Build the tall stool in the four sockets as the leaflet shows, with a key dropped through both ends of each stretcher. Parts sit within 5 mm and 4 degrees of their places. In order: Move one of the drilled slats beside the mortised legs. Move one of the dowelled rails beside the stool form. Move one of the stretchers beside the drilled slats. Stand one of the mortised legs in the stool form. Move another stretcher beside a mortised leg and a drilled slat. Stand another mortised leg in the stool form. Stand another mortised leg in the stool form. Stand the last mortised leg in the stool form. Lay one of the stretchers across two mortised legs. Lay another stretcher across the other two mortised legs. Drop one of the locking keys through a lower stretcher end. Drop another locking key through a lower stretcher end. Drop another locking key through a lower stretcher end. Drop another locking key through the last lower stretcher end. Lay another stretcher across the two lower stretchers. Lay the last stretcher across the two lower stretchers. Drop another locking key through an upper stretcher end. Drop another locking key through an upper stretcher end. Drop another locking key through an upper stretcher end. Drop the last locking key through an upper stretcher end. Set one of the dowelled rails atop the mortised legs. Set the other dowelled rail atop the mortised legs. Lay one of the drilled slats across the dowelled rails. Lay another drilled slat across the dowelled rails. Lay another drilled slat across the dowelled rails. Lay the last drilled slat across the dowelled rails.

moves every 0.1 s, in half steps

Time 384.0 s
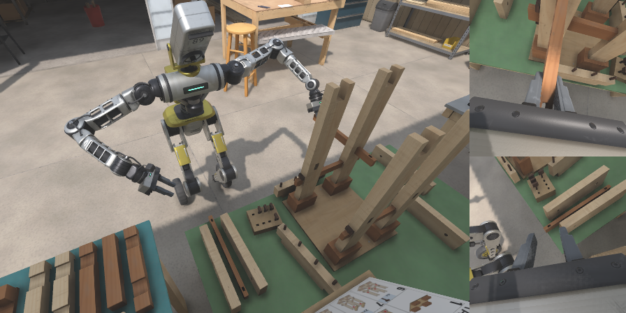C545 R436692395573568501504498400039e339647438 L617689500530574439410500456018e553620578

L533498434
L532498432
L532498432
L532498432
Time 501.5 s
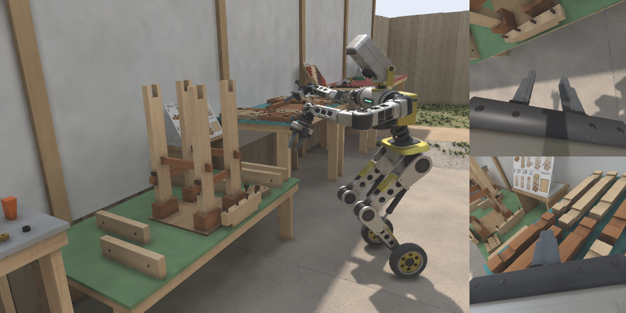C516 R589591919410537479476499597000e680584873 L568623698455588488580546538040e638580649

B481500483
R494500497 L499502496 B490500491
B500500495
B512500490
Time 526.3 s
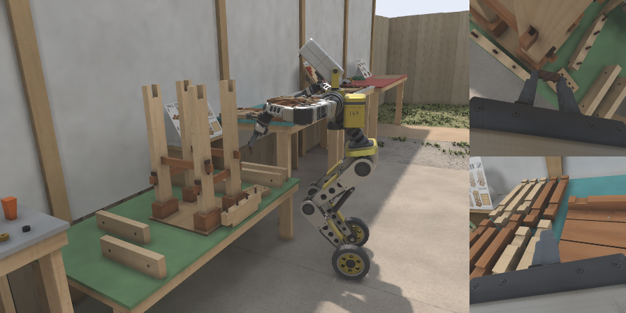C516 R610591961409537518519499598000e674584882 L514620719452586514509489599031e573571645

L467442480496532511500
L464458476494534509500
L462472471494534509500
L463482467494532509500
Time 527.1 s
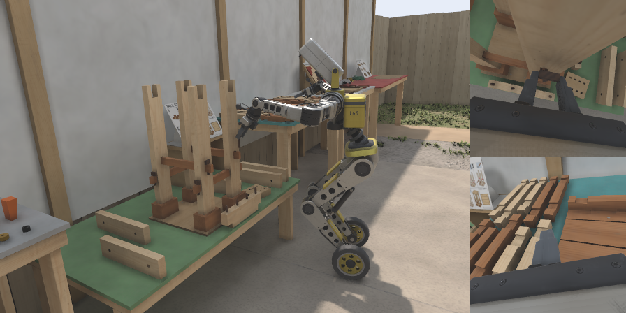C516 R610591961409537518519498598000e674584882 L500606707451581532554499584031e579571641

L478514510
L479514515
L486510510
L493506505
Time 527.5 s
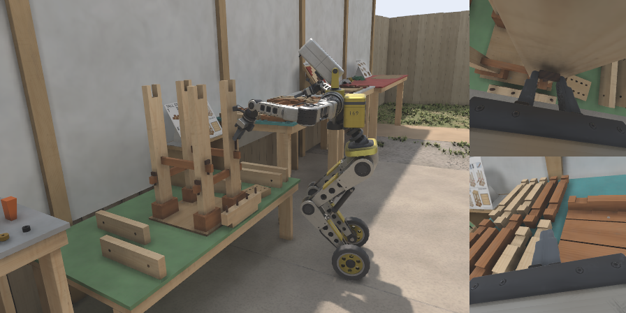C516 R610591961409537518519498598000e674584882 L496609709452581532555499584031e576571643

hold
L500500500500502500500
hold
hold
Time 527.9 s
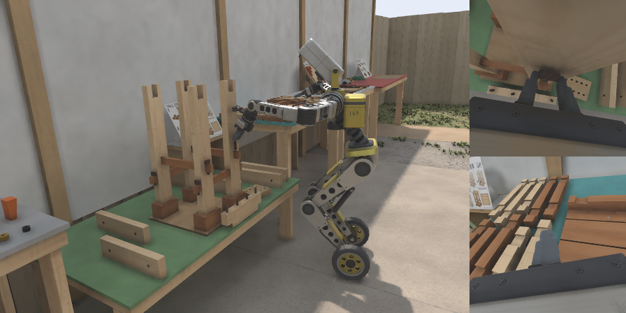C516 R610591961409537518519498598000e674584882 L496609709452581533556500583031e575571643

L500502502
L497506504
L497510504
L500512502
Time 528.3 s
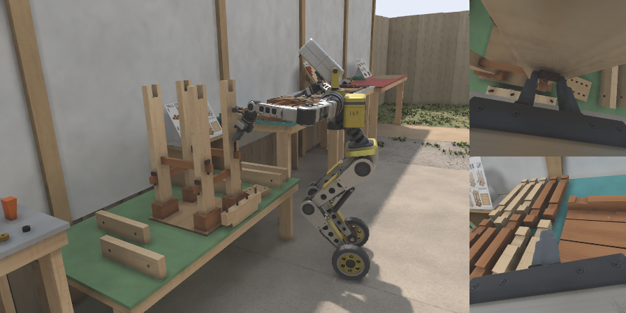C516 R610591961409537518519498598000e674584882 L495611710452581533555499583031e575571644

L500512500
L500512498
L500508498
hold
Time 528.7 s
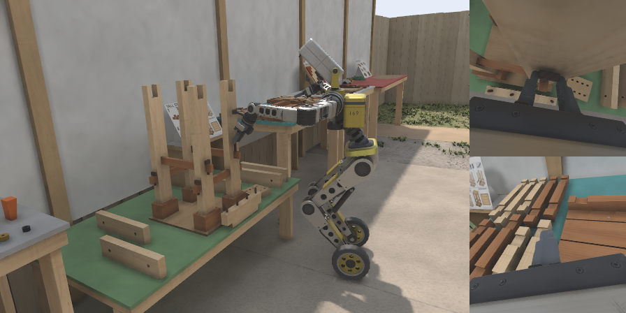C516 R610591961409537518519498598000e674584882 L495613710452581533555500583031e575571643

hold
hold
hold
hold
L502500500
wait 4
L500518500
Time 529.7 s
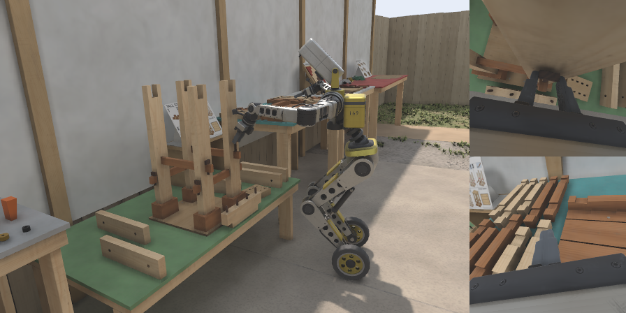C516 R610591961409537518519498598000e674584882 L495613710452581533555499583031e575571643

L500536500
L498542500
L498538500e500500502
L500530500e500498502
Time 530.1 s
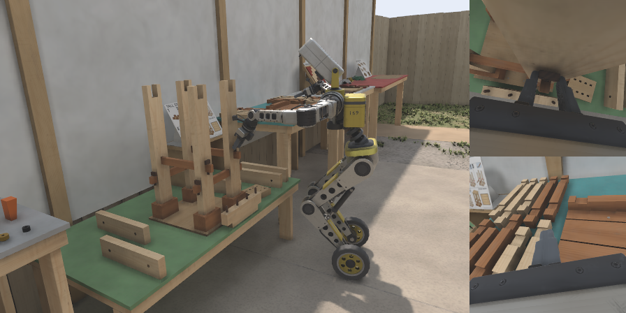C516 R610591961409537518519498598000e674584882 L495621710452581533555500583031e575572643

L500524502
L500516502
L500510500
hold
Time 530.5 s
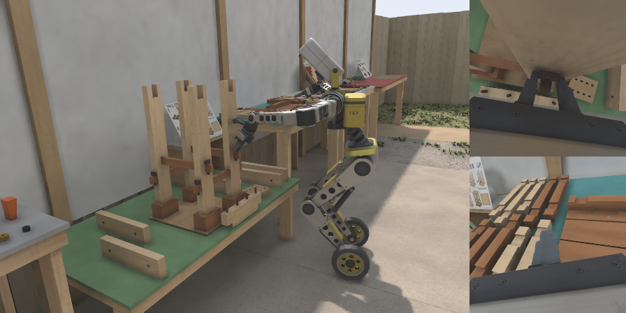C516 R610591961409537518519499598000e674584881 L495625710452581533555500583031e575573644

hold
L500500500
hold
L500500500500500500510
L500500500500500500508
hold
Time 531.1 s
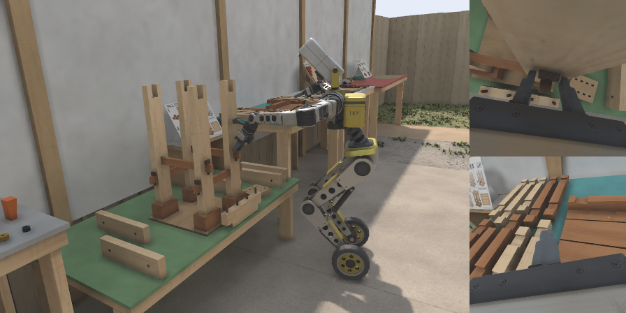C516 R610591961409537518519498598000e674584881 L495625710452581533555500583039e575573644

hold
hold
L505490497
L512480492
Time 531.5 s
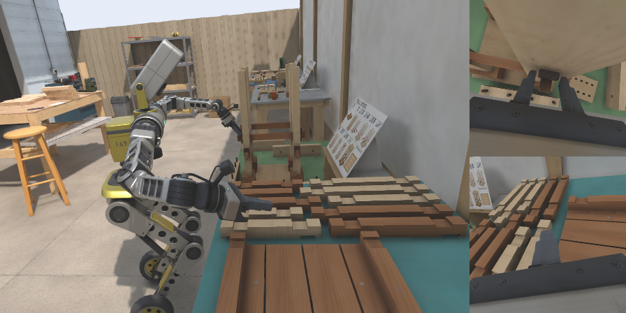C520 R520594412589537527529498404000e426587452 L501626688558581494490500400039e400575708

L478468503
L475464503
L482476501
hold
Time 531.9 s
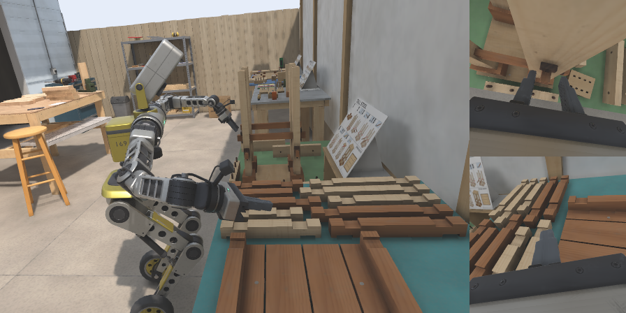C520 R520594412589537527529498404000e426587452 L497621688558581494490500400039e395575708

L500500500
hold
L501496498
L500482487498496503500
L496472472494492505500
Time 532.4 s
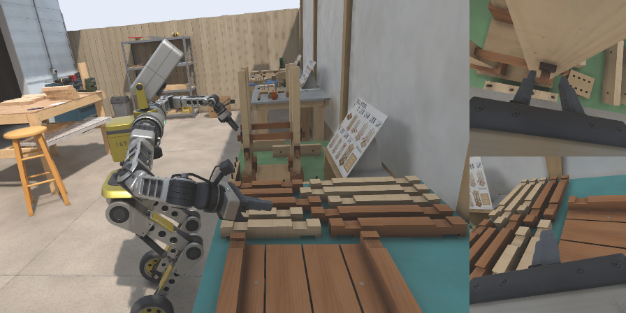C520 R520594412589537527529498404000e426587452 L497619687557582494492499400039e396575708

L488494450489490507500
L479530433484488511500
L468550434481486515500
L462556445479484517500
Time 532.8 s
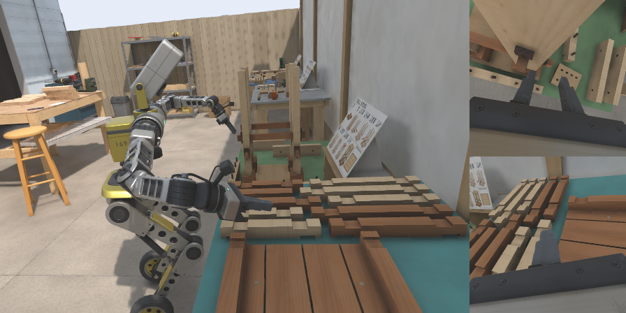C520 R520594412589537527529498404000e426587452 L493623675552585490501488401039e398575708

L466570459479482517500
L475580470483480515500
L483574479487482513500
L489556489493486509500
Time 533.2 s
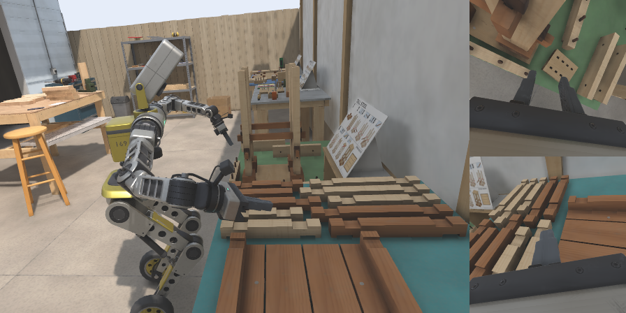C520 R520594412589537527529498404000e426587452 L487638667544589486517476404039e400577708

L494532495496492505500
hold
hold
L500500500
hold
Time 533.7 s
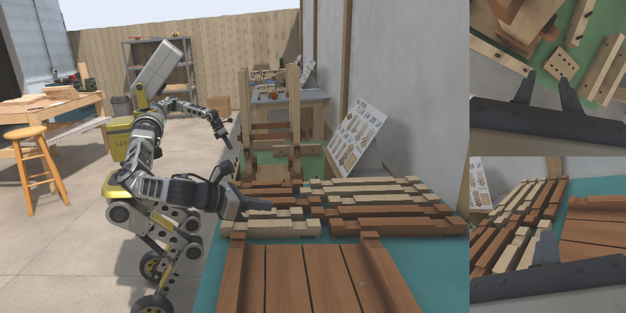C520 R520594412589537527529498404000e426587452 L486642667542590486521475405039e401578708

B499500492
B499500479
R498500499 L501498498 B500500464
R497500498 B501500451
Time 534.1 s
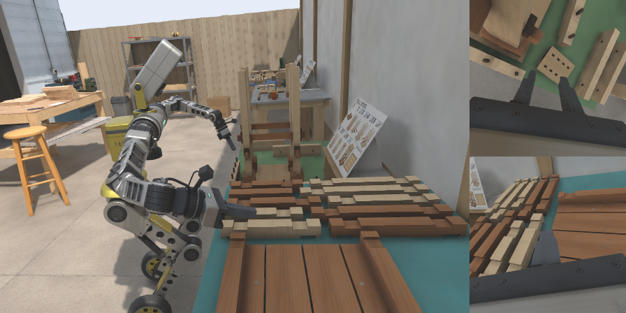C520 R507594402591537520522498402000e418587450 L493642659541590483513475404039e408578707

L503500500 B500500440
L501500498 B500500433
R498500499 Le502498501 B500500428
B500500427
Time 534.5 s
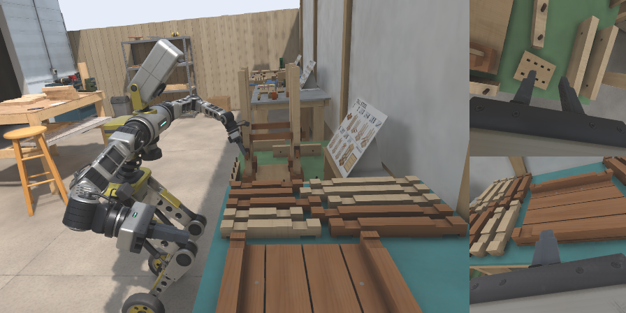C520 R468594382593537501502499400000e393587447 L508642636537590475494475403039e434578701

R498500499 B500500429
B500500434
R502500501 B500500442
B500500453
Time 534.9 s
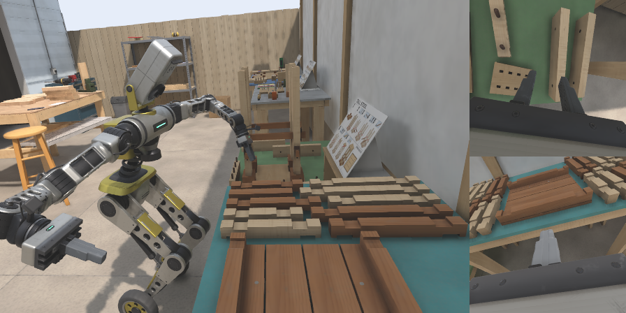C520 R430594371592537484483499401000e367587449 L517642613531590468476475406039e458578690

R503500500 B500500466
R503500500 L500500503 B500500481
R504500501
R504500501 L500500503
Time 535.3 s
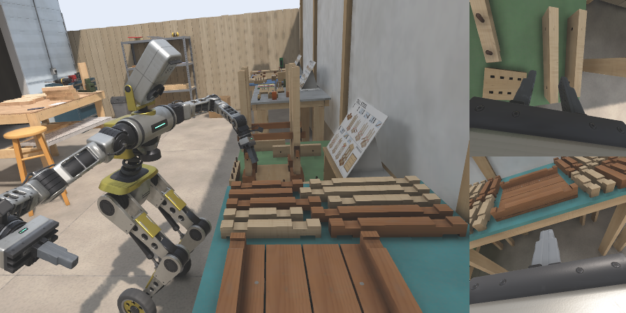C520 R421594370591537479478498402000e359587451 L518642607530590467471475408039e465578686

hold
hold
hold
L519514512502496497500
L538530527505490494500
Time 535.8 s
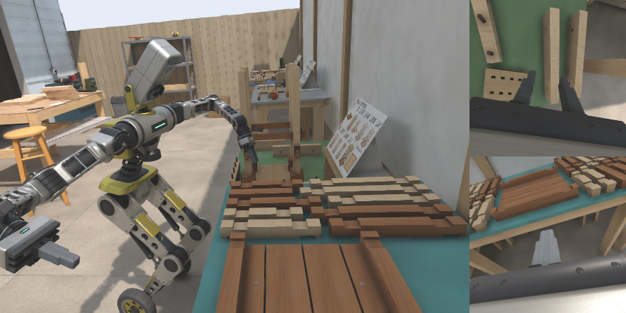C520 R421594370591537479478499402000e359587451 L520643609531589468472476407039e465578686

L555548540509486492500
L569556548511482489520
L575562553511480486500
L575562553511480486500
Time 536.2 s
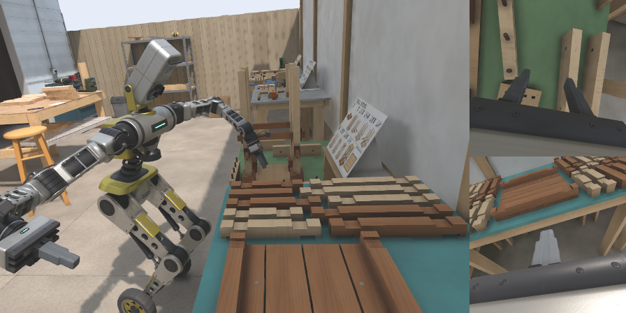C520 R421594370591537479478498402000e359587451 L534655618541589479482485403059e469581683

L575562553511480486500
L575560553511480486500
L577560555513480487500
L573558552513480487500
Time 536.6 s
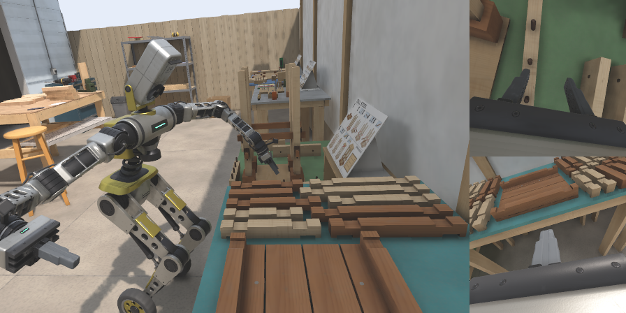C520 R421594370591537479478498402000e359587451 L550668630551585493496495400059e475586676

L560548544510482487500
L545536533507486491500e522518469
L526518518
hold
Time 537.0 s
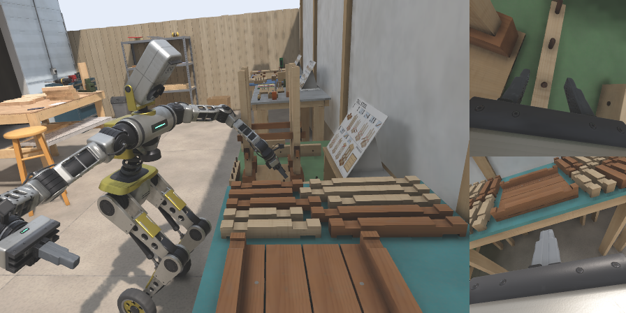C520 R421594370591537479478498402000e359587451 L559676637557582503505500400059e479591670

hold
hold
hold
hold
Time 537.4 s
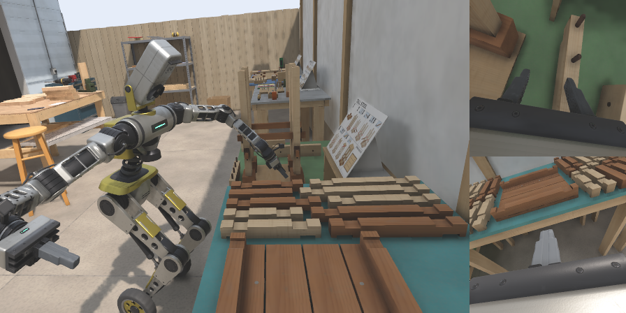C520 R421594370591537479478498402000e359587451 L560676637557582503505500400059e479591670

L496500479501498498500
L492500458501496498500
L488500447500496500500
L488500453500496500500
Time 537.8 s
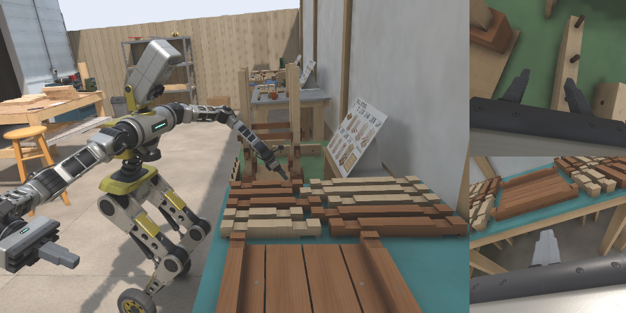C520 R421594370591537479478498402000e359587451 L558676631557582505507500400059e481592668

L493502469500496500500
hold
L500500500
hold
L500500497
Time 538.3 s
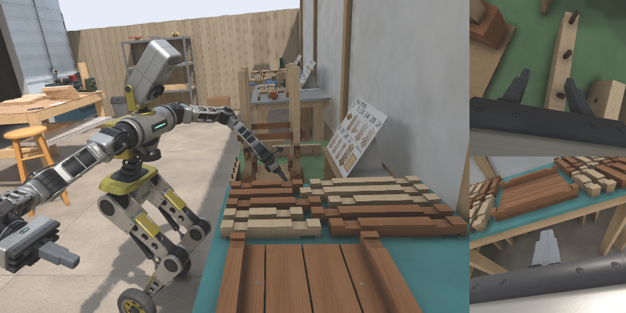C520 R421594370591537479478498402000e359587451 L557676627557582506509500400059e482592666

L496500482
L491500463
L487500455
L489500459500498500500
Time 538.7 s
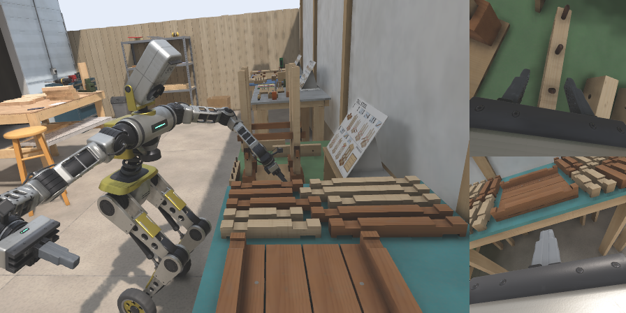C520 R421594370591537479478498402000e359587451 L556676620557582506509500400059e483593663

L494500475
hold
hold
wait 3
L501500498
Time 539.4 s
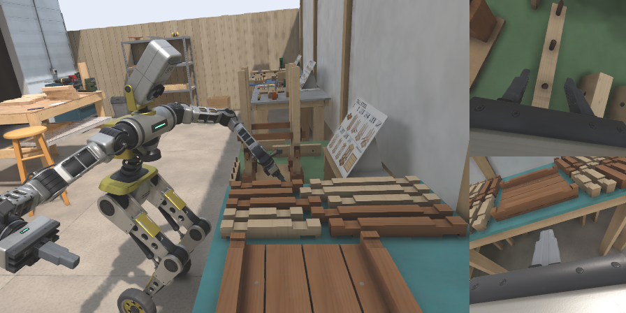C520 R421594370591537479478498402000e359587451 L555676617557582506510500400059e484594662

hold
hold
L502500501
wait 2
L519528502
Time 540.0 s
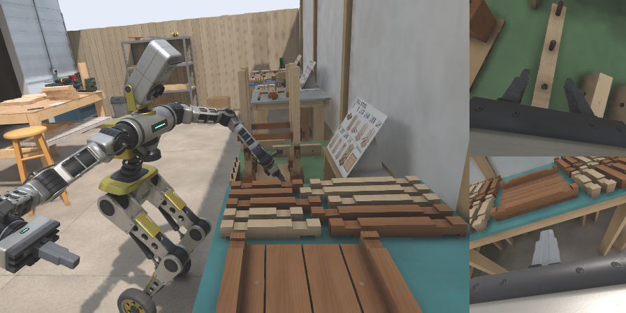C520 R421594370591537479478498402000e359587451 L556677617557582506510500400059e484594661

L538554504
L545566504
L542560505
L532548505
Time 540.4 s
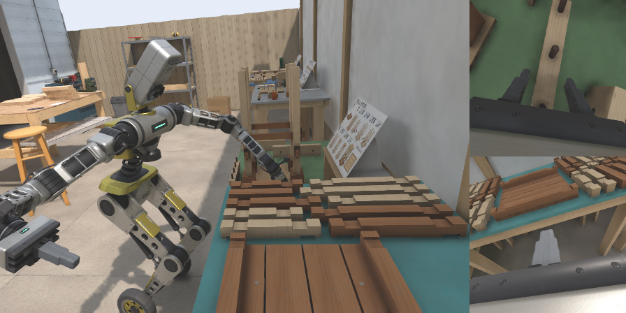C520 R421594370591537479478498402000e359587451 L565690618557582506510500400059e487601651

L523536503
L517524501
L512516501
L506508502
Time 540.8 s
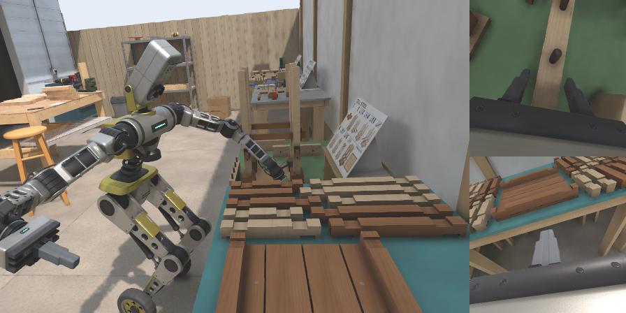C520 R421594370591537479478498402000e359587451 L568695618557582506510501400059e487606645

hold
hold
L500500500500500500460
L500500500500500500460
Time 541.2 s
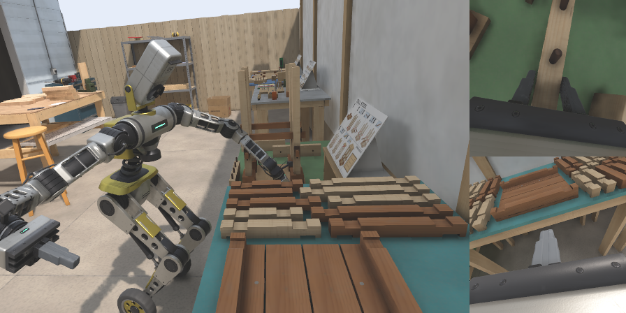C520 R421594370591537479478498402000e359587451 L568695618557582506510500400041e487606644

L500500500500500500460
L500500500500500500490
L500498500500500500490
L500488500500500500490
L500476500
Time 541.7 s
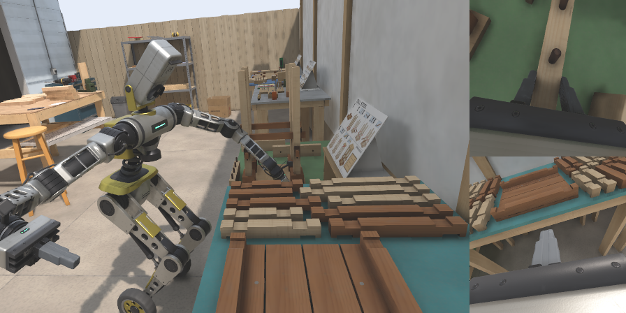C520 R421594370591537479478498402000e359587451 L568694618557582506510501400038e487606645

L502462501
L502460501
L500470500
hold
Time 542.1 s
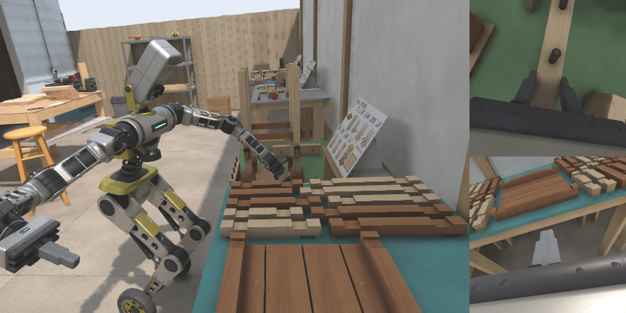C520 R421594370591537479478498402000e359587451 L568688618557582506510501400038e488601649

L500496500
hold
L500492497497500500500
L499474492493500499500
L500448487490502497500
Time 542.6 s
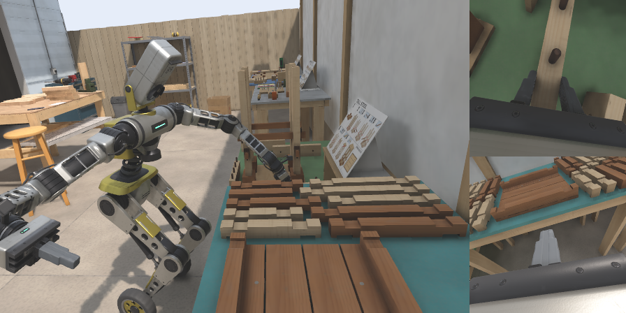C520 R421594370591537479478498402000e359587451 L568686618557582504510498400038e488600650

L499422489486502495500
L496404495483500492500
L494394501483498489500
L491392505484498488500
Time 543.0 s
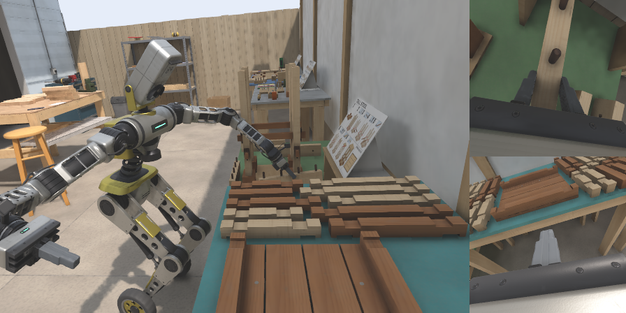C520 R421594370591537479478498402000e359587451 L567667616561579495509487401038e485592662

L488392509487498487500e471458556
L489392511487496487500e471458551
L489394511487498487500e469464547
L486396512487498487500e464472546
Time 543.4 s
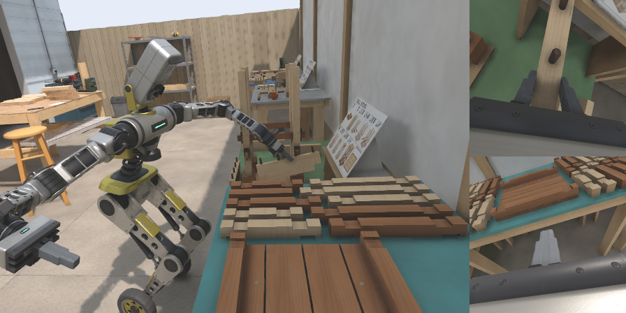C520 R421594370591537479478498402000e359587451 L565647618568573490510478403038e478583673

L484394511489498489500e466470540
L484394511489498489500
L484392511489500489500
L483394512490500490500
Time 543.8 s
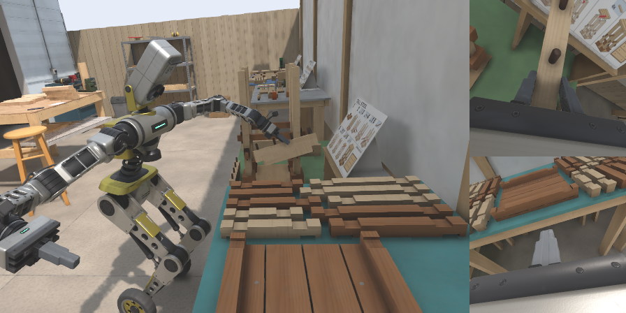C520 R421594370591537479478498402000e359587451 L561622621574565484508468406038e470578681

L481394511491502493500
L481394508491502493500
L479394507491502493500
L479396504492504494500
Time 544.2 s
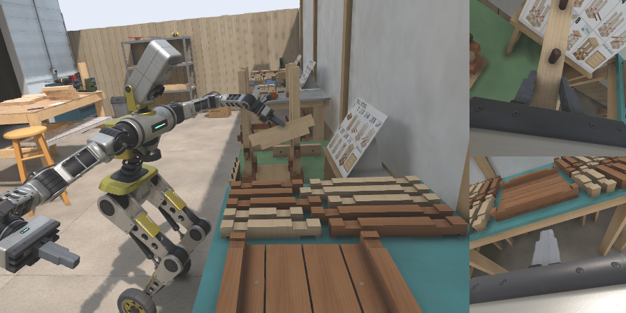C520 R421594370591537479478498402000e359587451 L557600623577561479505461408038e464575686

L478396503492504497500
L476396502492504497500
L474396500494506498500
L476396499494508501500
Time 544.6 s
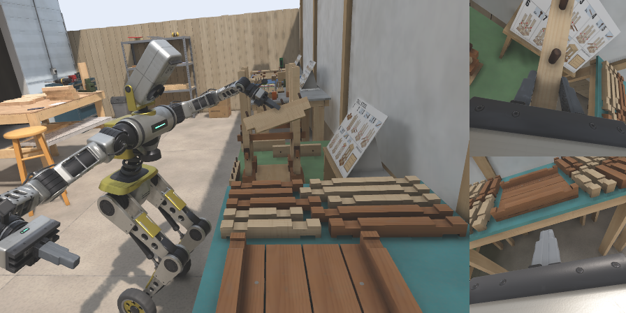C520 R421594370591537479478498402000e359587451 L551579624577559473501457410038e463572687

L474396495493510502500
L472398491495510504500e511470489
L469398488496512505500
L470402487497514508500
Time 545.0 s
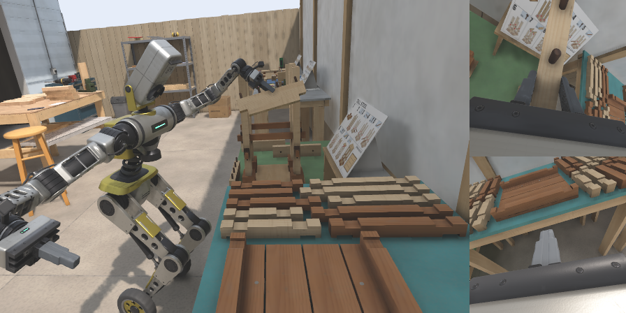C520 R421594370591537479478498402000e359587451 L545557622572561465495454411038e466566684

L473420486497512508500
L480440487498510506500
L489466491
hold
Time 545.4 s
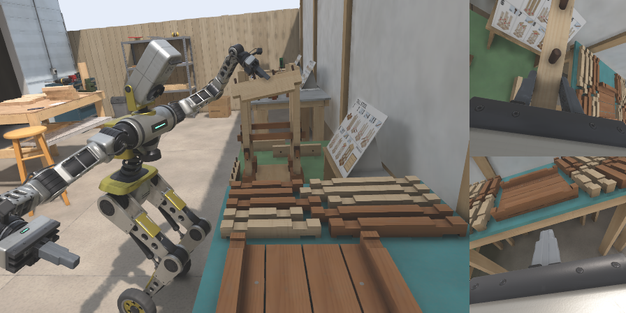C520 R421594370591537479478498402000e359587451 L541544620565564459491453412038e470560680

hold
hold
hold
R500496500 L499494502
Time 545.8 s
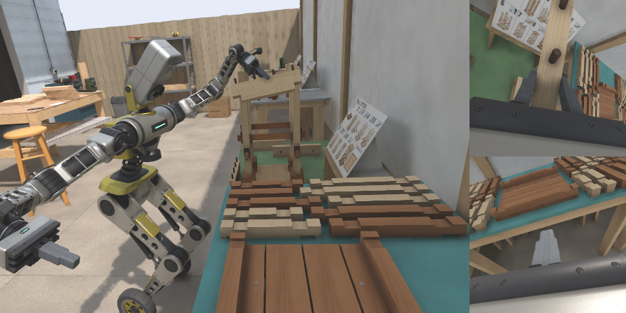C520 R421594370591537479478499402000e359587451 L541544620566563460491453412038e470560680

R500488500e500488500 L499486502e499486502
R500476500e500474500 L498472499e499472502
R500464500e500462500 L498460499e500462500
R498454499e500456500 L499450502e502456497
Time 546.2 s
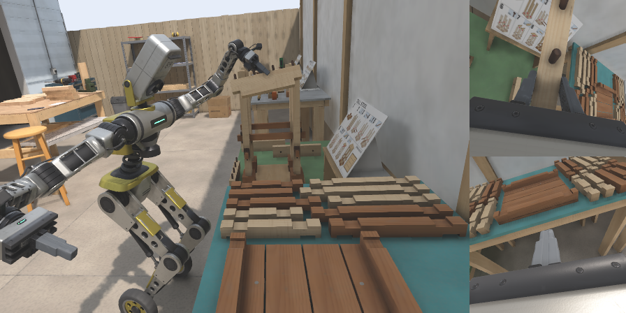C520 R421589370591537479478498402000e359582451 L541539620566563460491453412038e470555680

R498448499e501454498 L499446502e504454495
R499454502e500458500 L498452499e502458497
R500458500e500460500 L498456499e500458500
R500460500e500460500 L498458499e500460500
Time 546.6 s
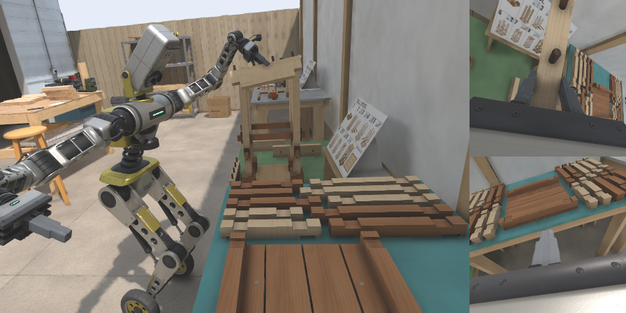C520 R421577370591537479478499402000e359572451 L541528620566564460491453412038e470545679

R500458500e500460500 L497456500e500460500
R500462500e500460500 L498460499e499460502
R498464499e500460500 L498460499e499460502
R498462499e500460500 L500458500e499460502
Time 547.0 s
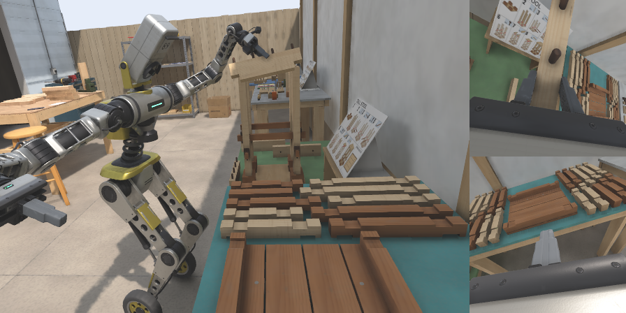C520 R421570370591537479478498402000e359564451 L541521620566564460491453412038e470537679

R500460500e500460500 L499456502e500458500
R500460500e500460500 L497456500e500458500
R499460502e500460500 L498458499e500460500
R497460500e499458502 L500458500e499458502
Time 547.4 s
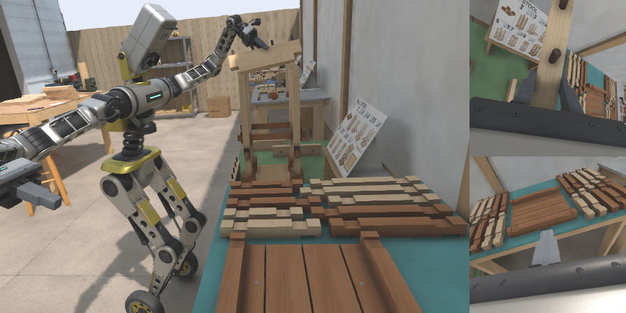C520 R421560370591537479478498402000e359555451 L541511620566564460491453412038e470528679

R500466500e499460502 L499462502e496460505
R500478500e500472500 L497474500e496472505
L498488499
hold
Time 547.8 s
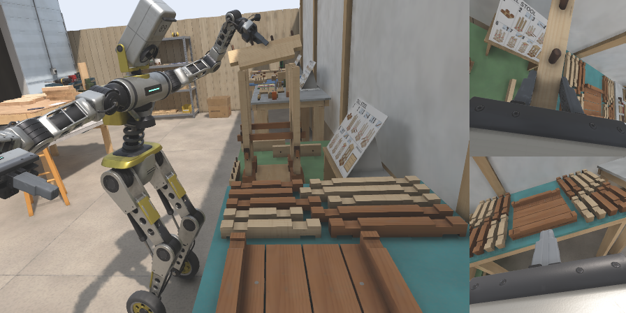C520 R421556370591537479478498402000e359549451 L541507620566563460491453412038e470522680

hold
hold
R498498499
B499500501
